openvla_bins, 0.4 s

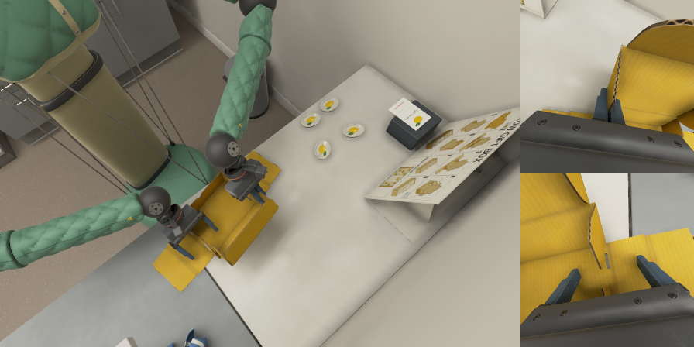R -181 214 971, 54 65 54, -62 74 -28, 101. L 11 79 893, 51 65 56, -63 73 -28, 2. Base. Camera 967, -10 -42 -90

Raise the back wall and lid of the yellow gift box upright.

131 130 118 117 143 125 144 102 107 134 91 171 111 0 128 128 128
